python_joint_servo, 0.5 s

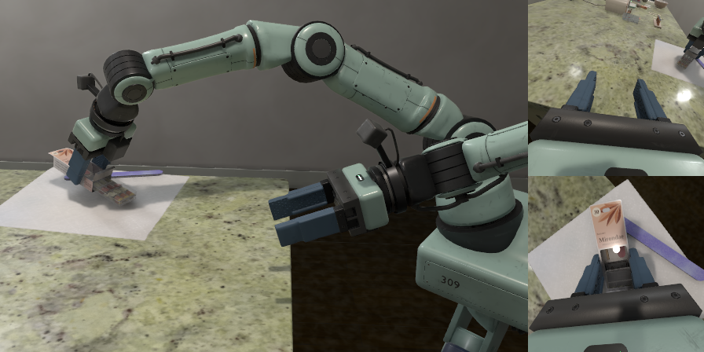R joints 37 34 10 51 -51 61 -115, 407 -654 42, 6 -56 -83, -99 -11 0, 41. L joints -12 38 39 115 25 -39 120, 402 -212 98, 70 -65 -30, -68 -73 0, 60. Torso joints 283. Camera 907 182 429, -70 -60 -39, -65 76 2
right.servo_j([0.643, 0.600, 0.179, 0.884, -0.883, 1.059, -2.005])
right.gripper.move(0.041)
left.servo_j([-0.211, 0.664, 0.672, 1.999, 0.441, -0.678, 2.086])
left.gripper.move(0.060)
torso.move(0.283)

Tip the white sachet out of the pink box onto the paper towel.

right.servo_j([0.726, 0.565, 0.283, 0.932, -0.763, 1.036, -2.254])
right.gripper.move(0.037)
left.servo_j([-0.466, 0.925, 0.623, 1.737, 0.531, -0.668, 1.941])
